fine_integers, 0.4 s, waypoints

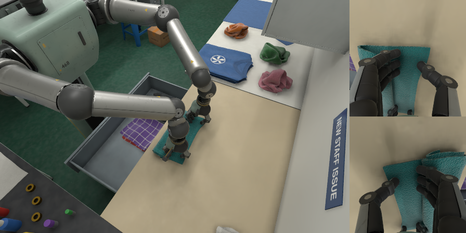R 632 -51 803, -8 2 -100, -100 0 8, 35, tips 0 -26 145, 23 25 147, 0 26 147, -23 25 147. L 633 159 802, -12 -2 -99, 99 0 -12, 32, tips 0 28 144, 23 -22 146, 0 -22 146, -23 -23 146. Base. Camera 832 -357 1592, -32 49 -81, 87 49 -4
63150,-5079,80263,21867,-21954,-1034,3493,0,-2624,14464,2303,2499,14657,0,2639,14653,-2303,2478,14703,63341,15895,80217,-21634,-21735,1550,3236,0,2787,14396,2303,-2229,14615,0,-2219,14571,-2303,-2260,14611,0,0,0

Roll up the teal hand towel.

63287,-5004,80173,21862,-21954,-1029,3428,0,-2630,14472,2303,2493,14658,0,2619,14736,-2303,2495,14700,63230,15922,80028,-21589,-21688,1615,2976,0,2703,14493,2303,-2189,14553,0,-2182,14556,-2303,-2247,14556,-10,1,0
